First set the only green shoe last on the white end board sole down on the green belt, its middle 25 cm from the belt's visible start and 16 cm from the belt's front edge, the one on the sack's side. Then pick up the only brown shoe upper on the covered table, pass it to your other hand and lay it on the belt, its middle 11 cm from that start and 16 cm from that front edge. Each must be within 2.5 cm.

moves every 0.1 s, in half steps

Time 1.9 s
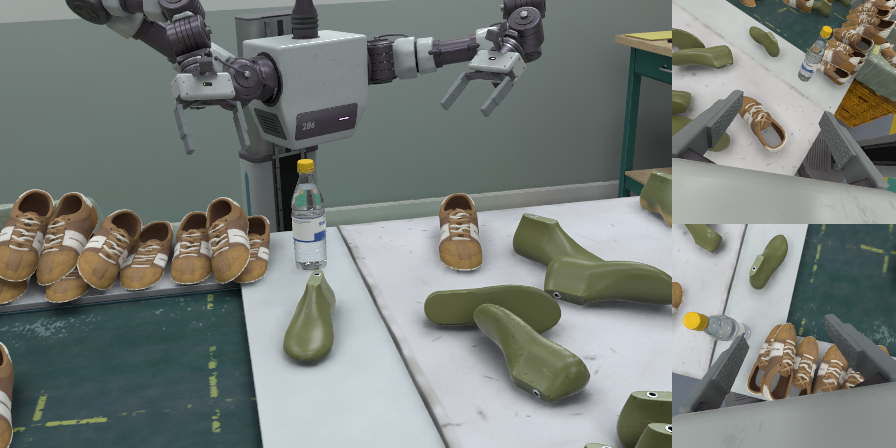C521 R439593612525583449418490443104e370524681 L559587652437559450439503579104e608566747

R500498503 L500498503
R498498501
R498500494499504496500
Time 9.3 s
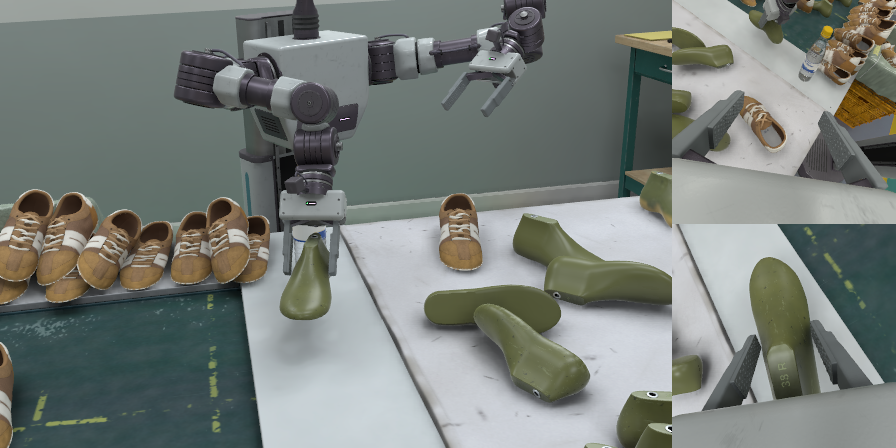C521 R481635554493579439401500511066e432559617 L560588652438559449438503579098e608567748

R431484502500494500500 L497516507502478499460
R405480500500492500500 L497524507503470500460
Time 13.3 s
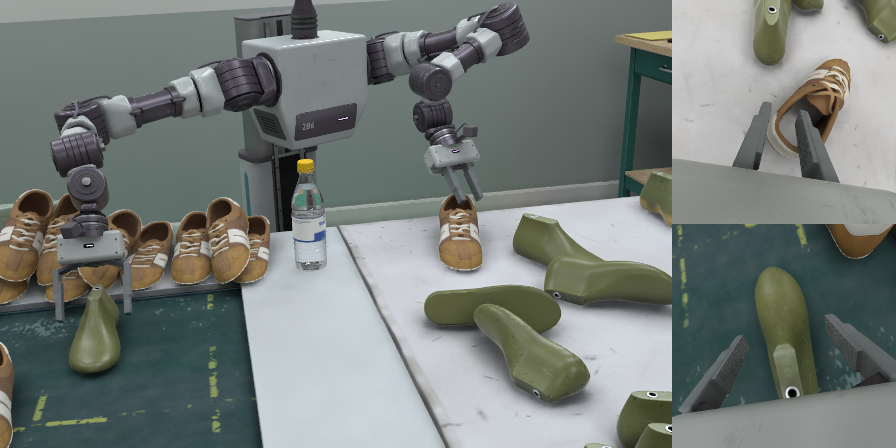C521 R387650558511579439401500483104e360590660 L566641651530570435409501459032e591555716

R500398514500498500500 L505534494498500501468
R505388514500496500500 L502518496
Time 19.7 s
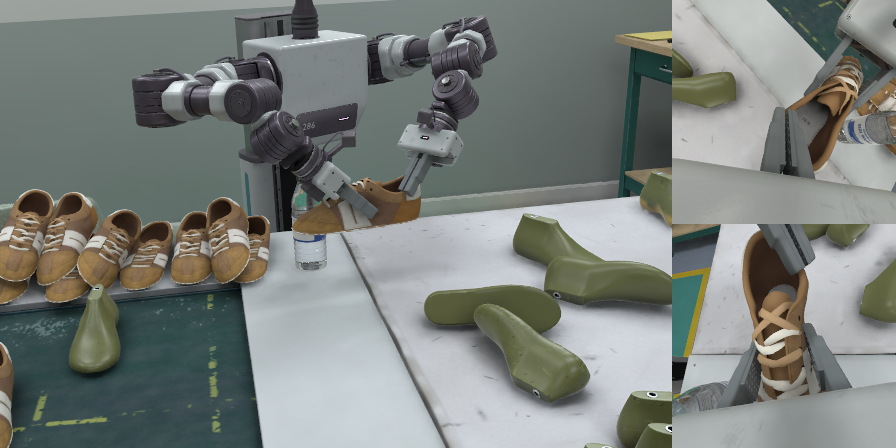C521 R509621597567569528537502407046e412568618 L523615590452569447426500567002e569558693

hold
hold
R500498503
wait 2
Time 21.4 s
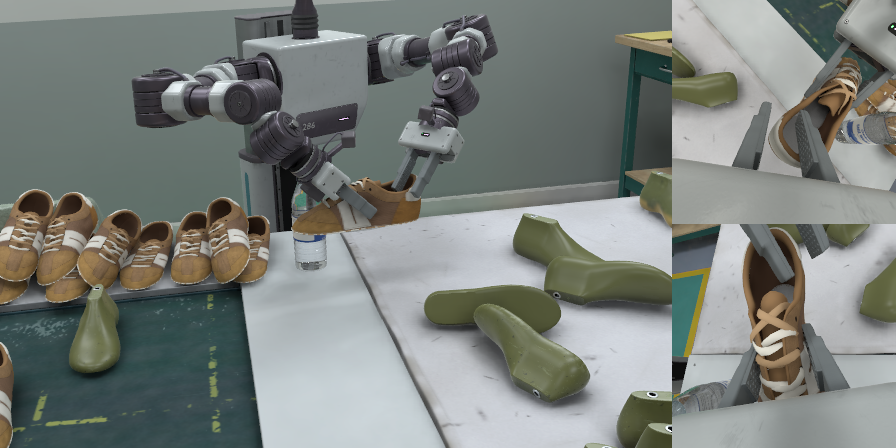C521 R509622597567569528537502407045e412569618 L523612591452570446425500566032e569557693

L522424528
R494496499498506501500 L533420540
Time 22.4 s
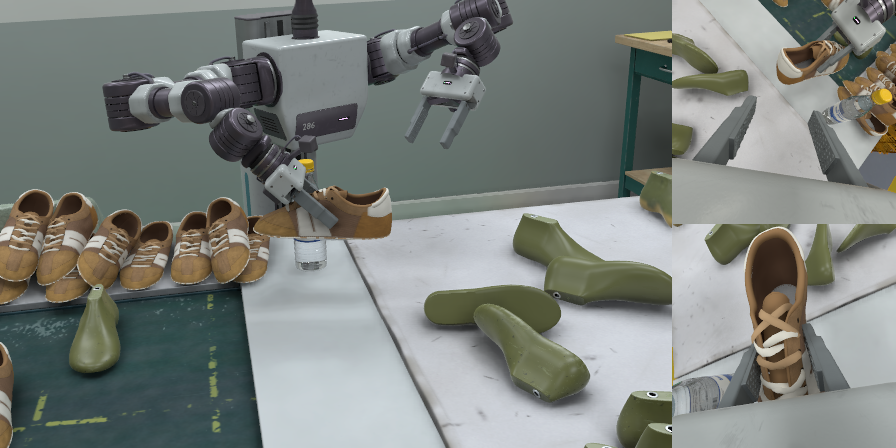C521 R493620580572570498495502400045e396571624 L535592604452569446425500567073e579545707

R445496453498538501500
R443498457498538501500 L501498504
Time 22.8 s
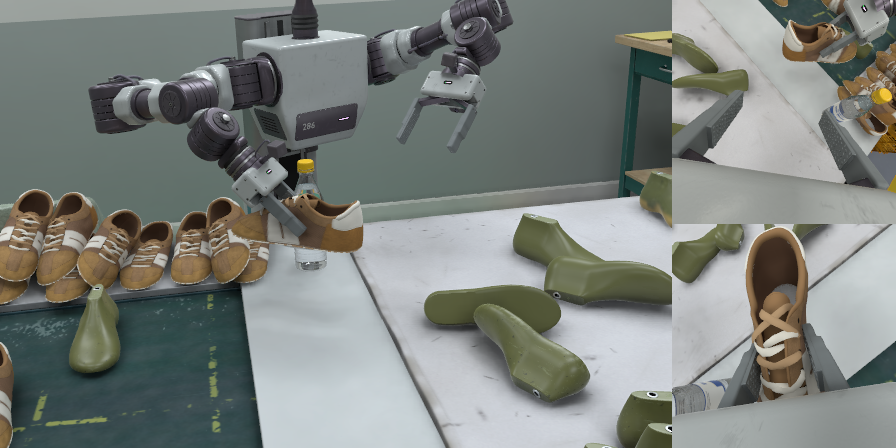C521 R481620570568570478468502405045e388573629 L535592604452569446425500567104e579545707

R438502463498538501500
R433504464498538501500
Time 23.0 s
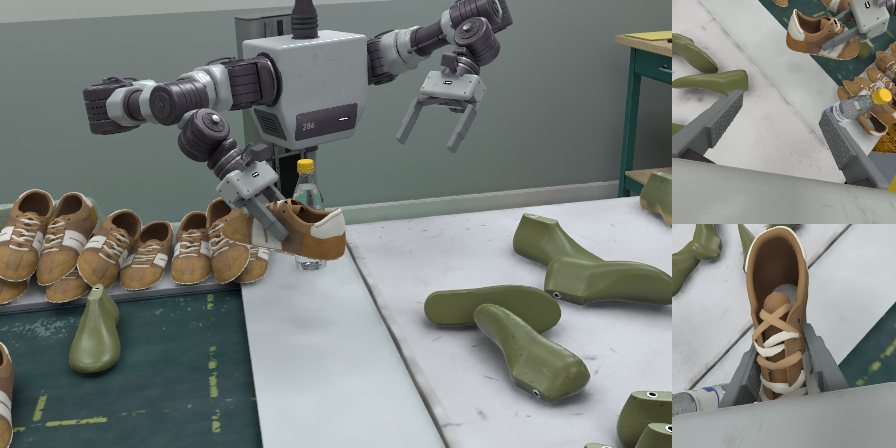C521 R475621565564570469455501411045e385574631 L535592604452569446425500567104e579545707

R434506468498538501500
R431510470500538500500
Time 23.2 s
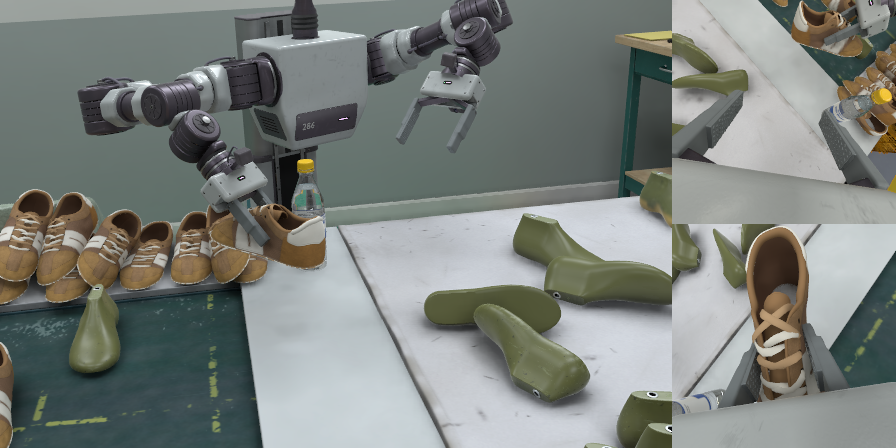C521 R468622562559570460443501418045e381575634 L535592604452569446425500567104e579545707

R427512476500538500500
R422516479498540501500
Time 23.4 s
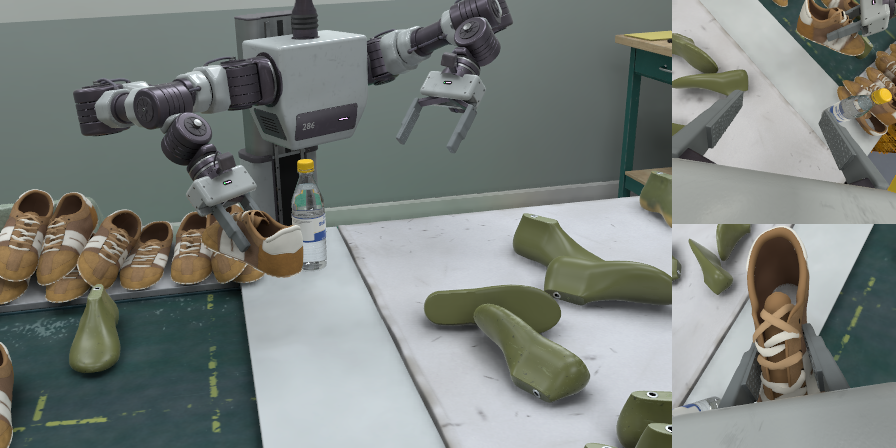C521 R460623559553570453432501426045e378576636 L535592604452569446425500567104e579545707

R419520486500540503500
R418522491501538502500
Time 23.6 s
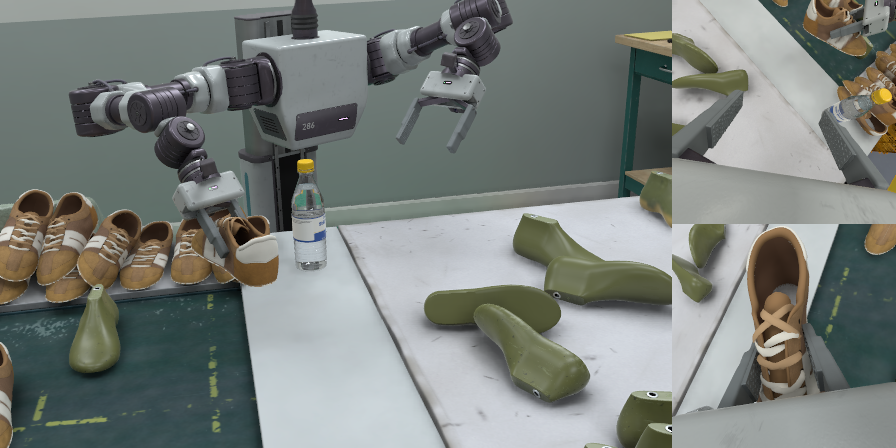C521 R452625557545570445422501437045e375577639 L535592604452569446425500567104e579545707

R415524491500538500500
R417526492498538501500
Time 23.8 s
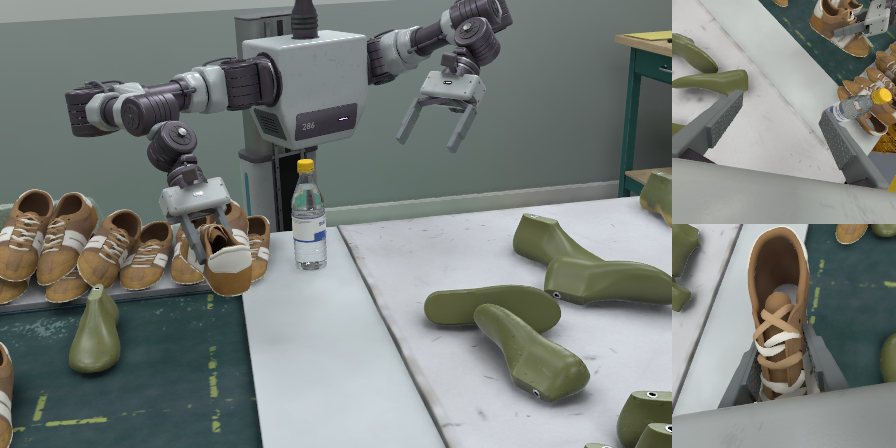C521 R443628556537571440415501448045e372577642 L535592604452569446425500567104e579545707

R415530494498538501500
R428546494498536501500
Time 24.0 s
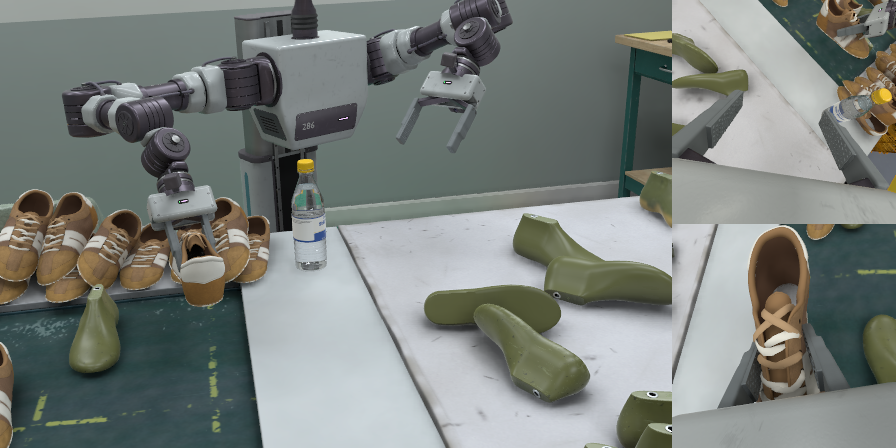C521 R434632555528570435408500461045e370578645 L535592604452569446425500567104e579545707

R443570496500534500500
R463588499500528500500
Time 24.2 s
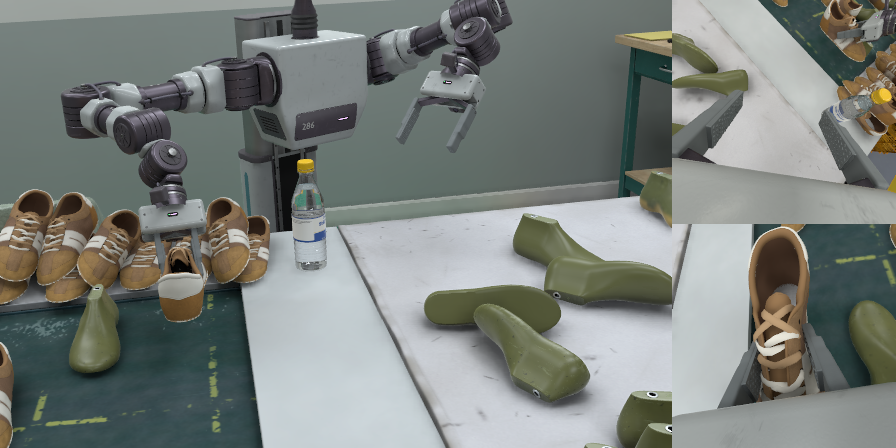C521 R427639554520570432404500472045e369579646 L535592604452569446425500567104e579545707

R483590500498520501500
R494578502498512501500
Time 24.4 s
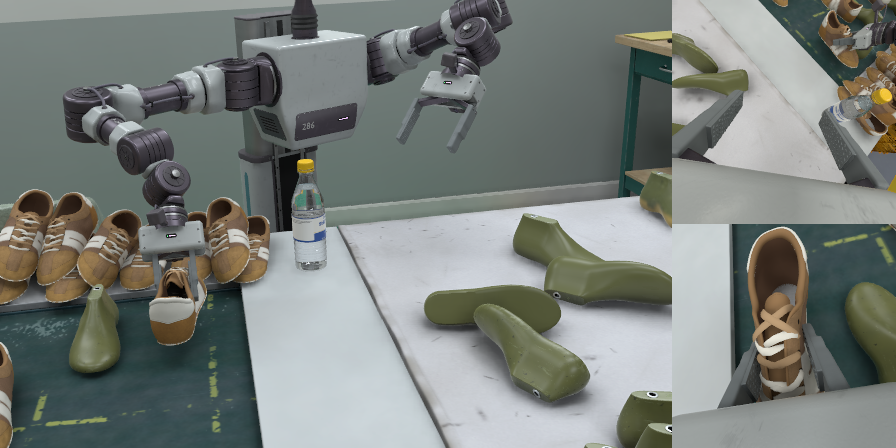C521 R425649554514570430402500480045e370580644 L535592604452569446425500567104e579545707

R501556504500506500500
R501532504
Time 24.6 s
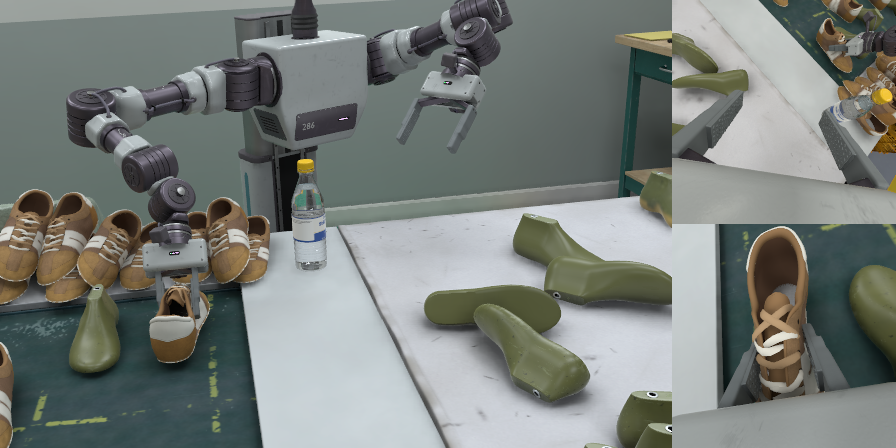C521 R425656554512570430402500483045e371581643 L535593604452569446425500567104e579545707

hold
hold
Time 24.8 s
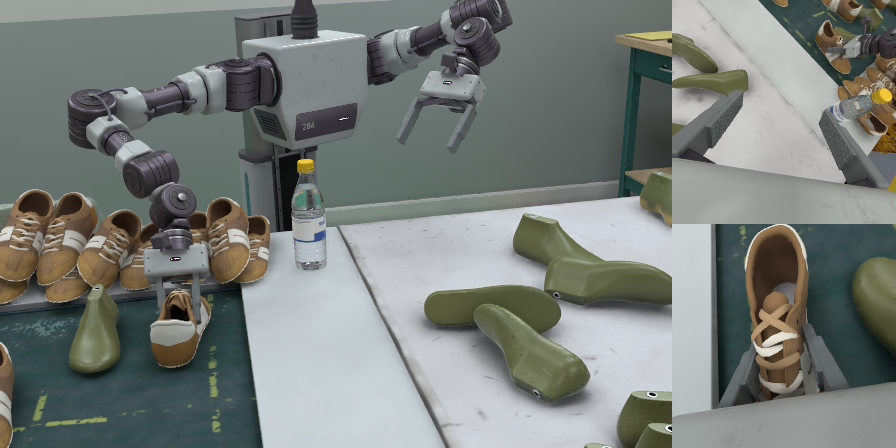C521 R425657554512570430401500483045e372582643 L535592604452569446425500567104e579545707

hold
R500498503
hold
R500498503500500500540
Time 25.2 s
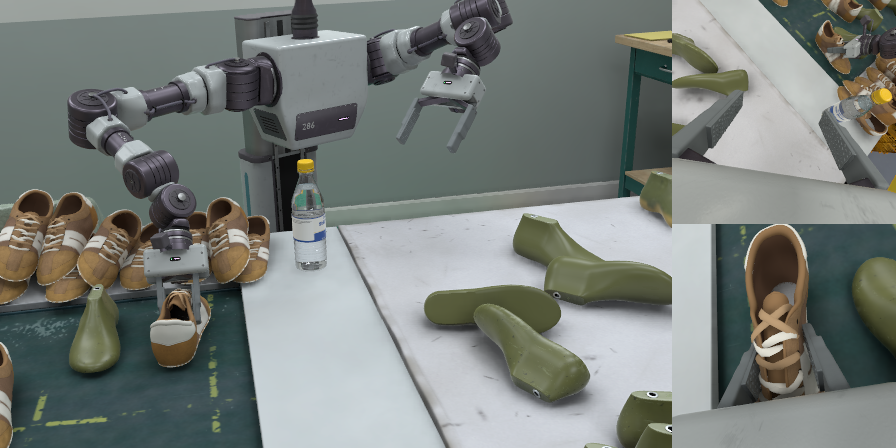C521 R425657554512570430402500483045e372582643 L535592604452569446425500567104e579545707

R500498503500500500540
R500498503500500500540
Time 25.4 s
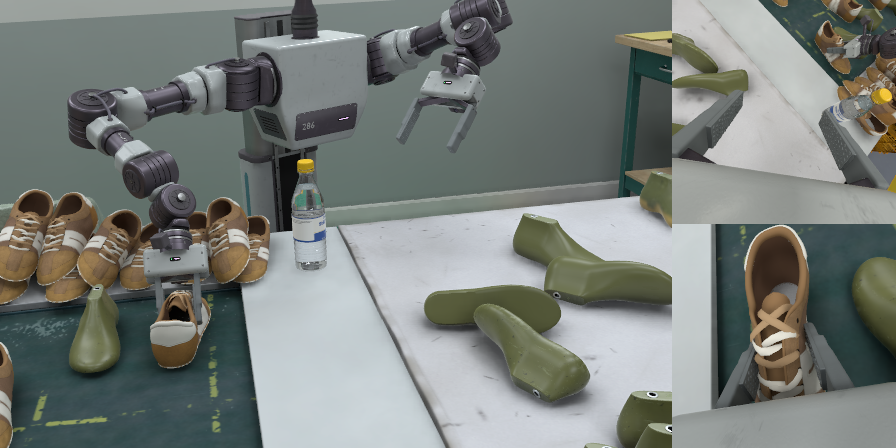C521 R425657554513570430402500483053e372582643 L535592604452569446425500567104e579545707

R501496502500500500540
R501496502500500500534
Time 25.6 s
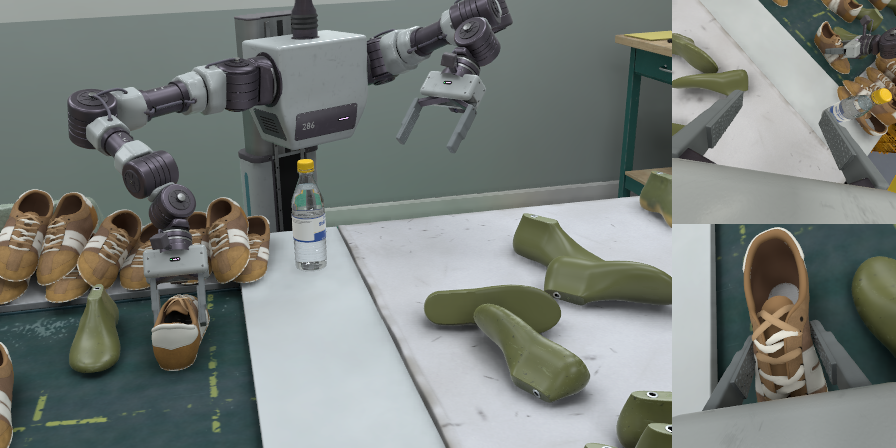C521 R425658554513571430402500483069e372582643 L535592604452569446425500567104e579545707

hold
hold
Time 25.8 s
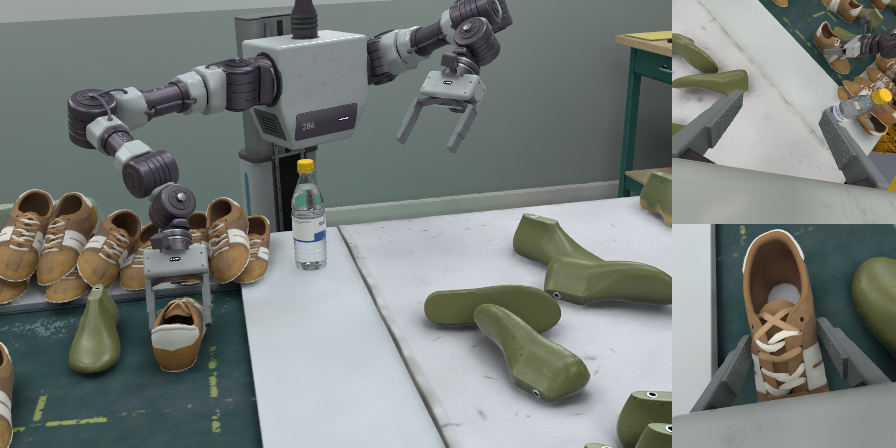C521 R425657554513571430402500483087e372582643 L535592604452569446425500567104e579545707

hold
R501494504
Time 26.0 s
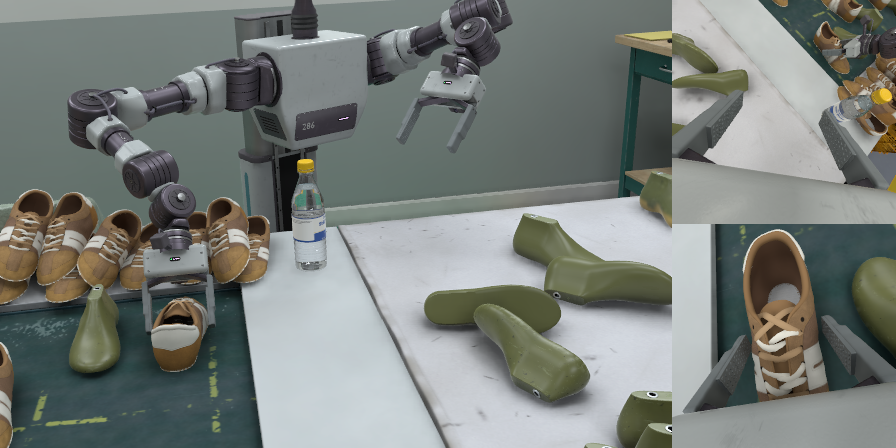C521 R425657554513571430402500483095e372582643 L535592604452569446425500567104e579545707

R500478507
R498458511
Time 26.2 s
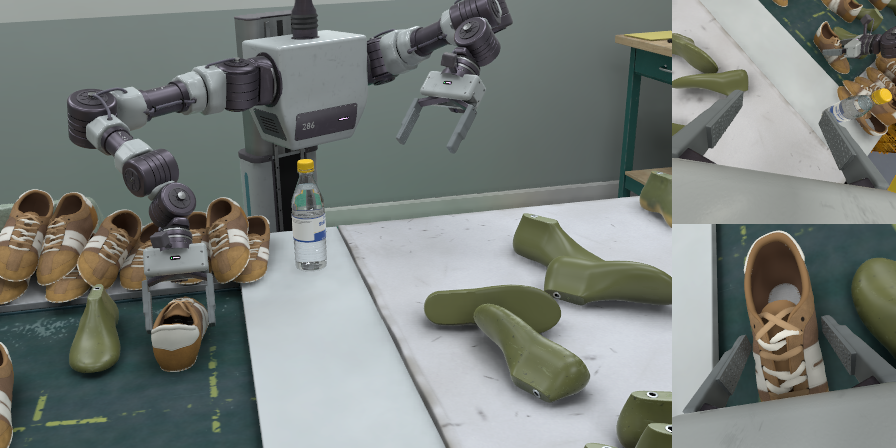C521 R425656554513571430402500483095e371581643 L535592604452569446425500567104e579545707

R497436517
R498418521
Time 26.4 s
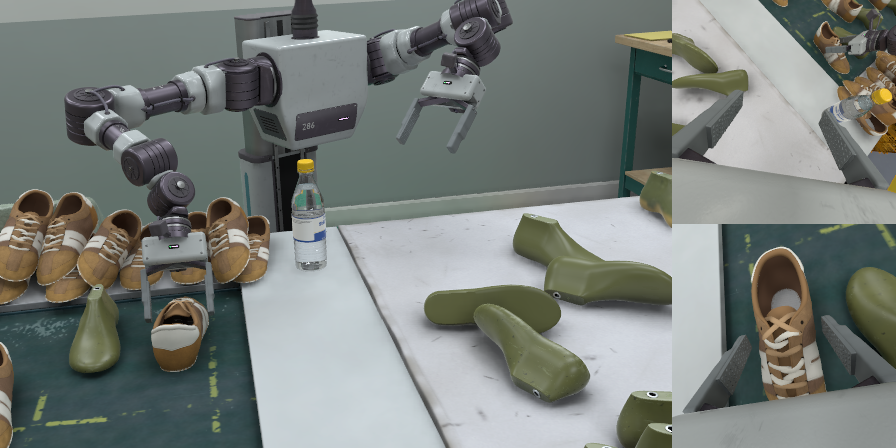C521 R425650555513570430402500483095e369580645 L535592604452569446425500567104e579545707

R497408524
R496404525
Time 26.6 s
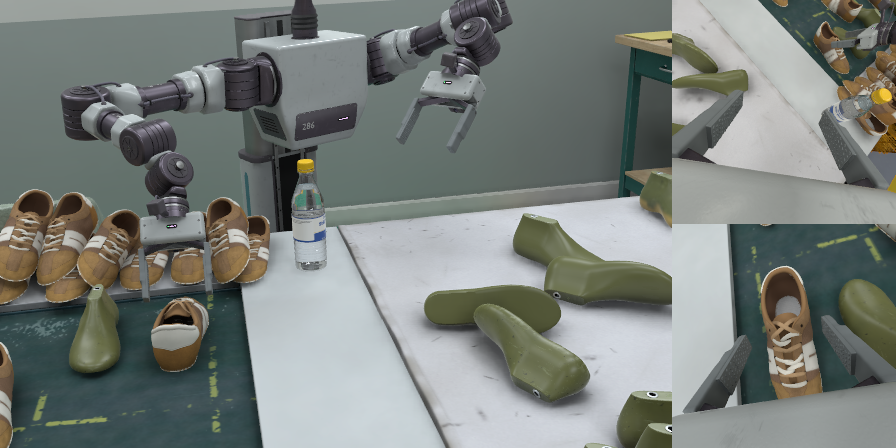C521 R424641558513570430402500482095e368579647 L535592604452569446425500567104e579545707

R497410524
R498416521
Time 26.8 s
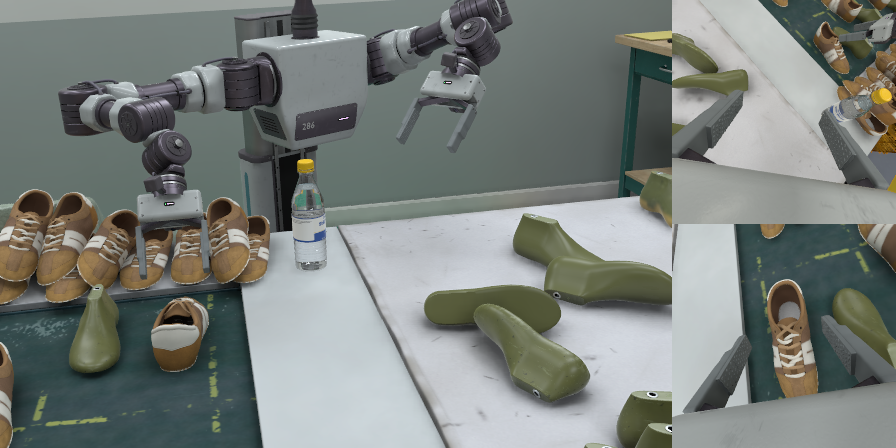C521 R424631560513570430402500482095e367578648 L535592604452569446425500567104e579545707

R497432517
R498452514
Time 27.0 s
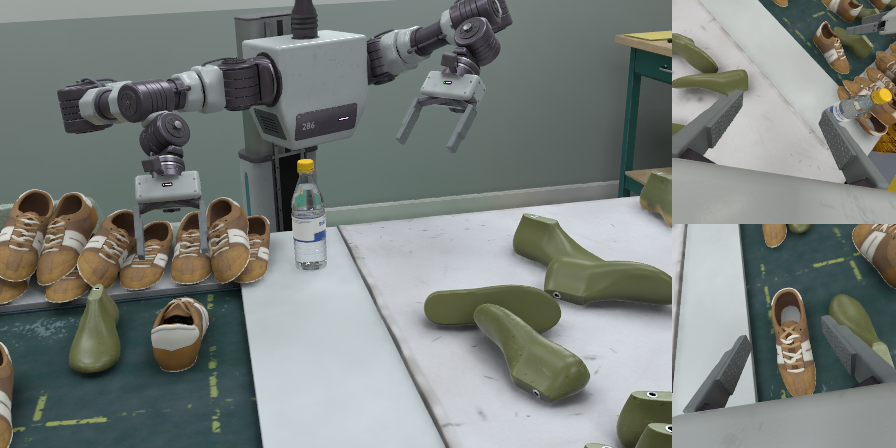C521 R423624562513570430402500483095e367577648 L535592604452569446425500567104e579545707

R501474509
hold
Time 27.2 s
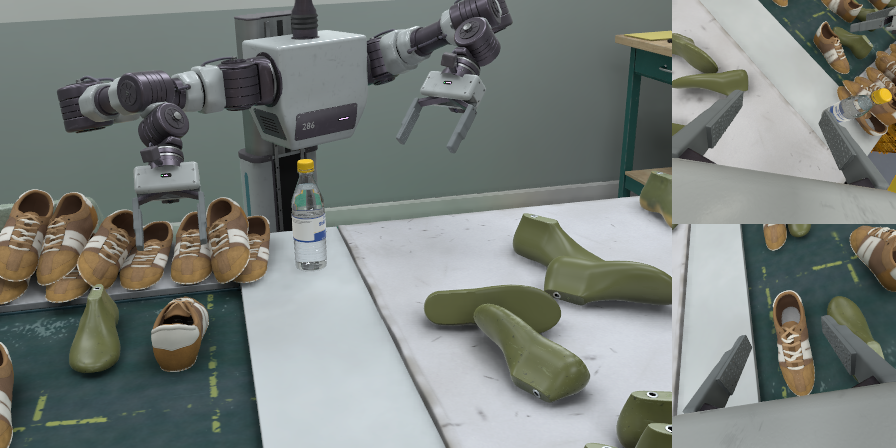C521 R423621562513570430402500482095e367577648 L535592604452569446425500567104e579545707

hold
R500498503
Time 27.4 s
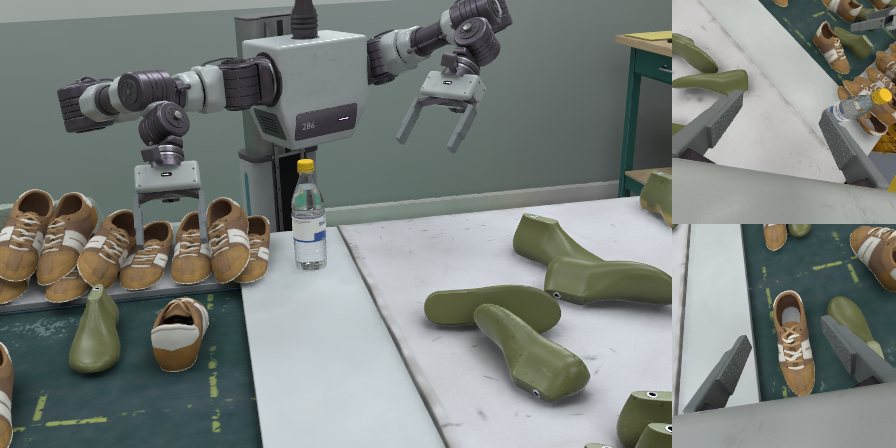C521 R424621562513571430402500483095e367577648 L535592604452569446425500567104e579545707

hold
hold
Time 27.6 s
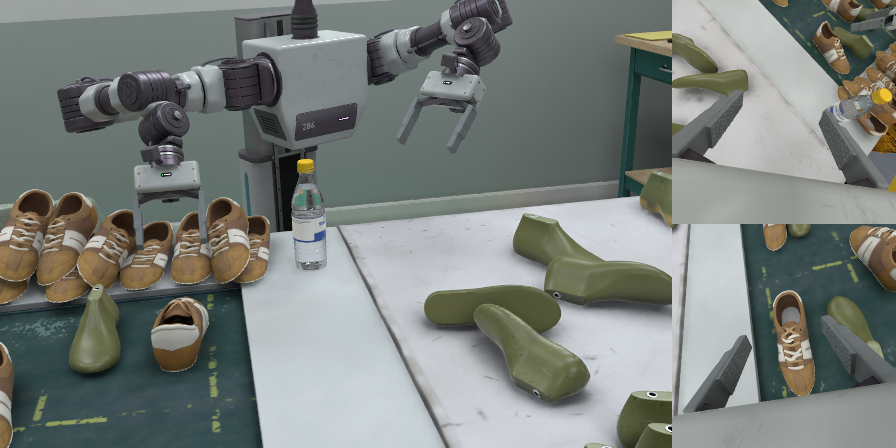C521 R423621562513571430402500483095e367577648 L535592604452569446425500567104e579545707

hold
hold
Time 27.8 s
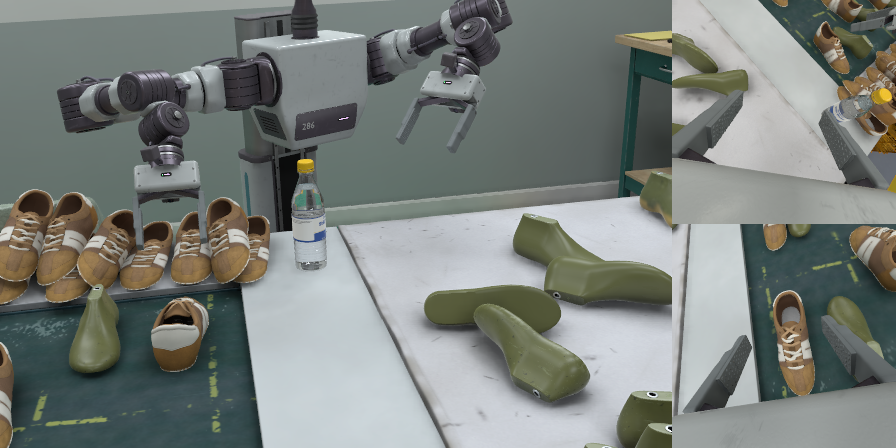C521 R423621562513571430402500483095e367577648 L535592604452569446425500567104e579545707

hold
hold
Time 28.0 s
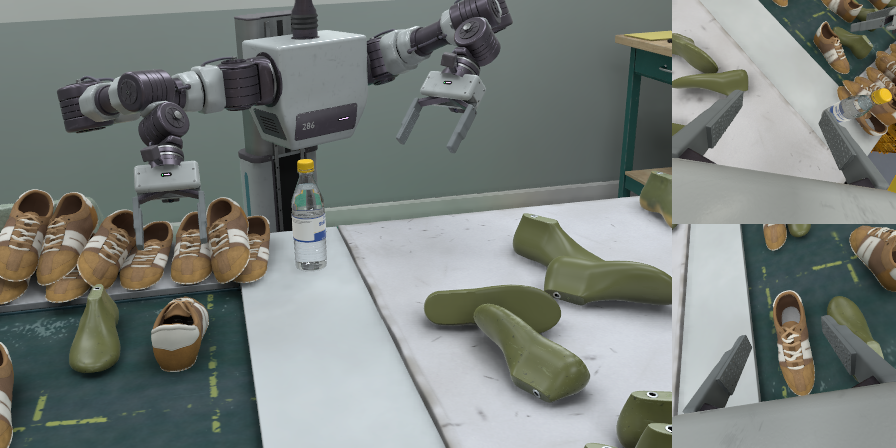C521 R423621562513571430402500483095e367577648 L535592604452569446425500567104e579545707

done
